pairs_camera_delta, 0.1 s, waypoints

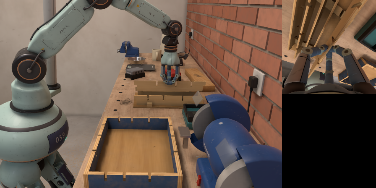R 137 -59 1164, 1 93 36, -2 36 -93, 0, tips 0 -12 146, 4 4 145, -6 4 145. Base. Camera 480, 0 -93 -36

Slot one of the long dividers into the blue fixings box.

position x=+0 y=-6 z=-13 rotation rx=+0.1 ry=-0.5 rz=+0.1 grip=+36 thumb thumb_x=+0 thumb_y=+28 thumb_z=-20 index index_x=-31 index_y=-20 index_z=-32 middle middle_x=+31 middle_y=-19 middle_z=-31
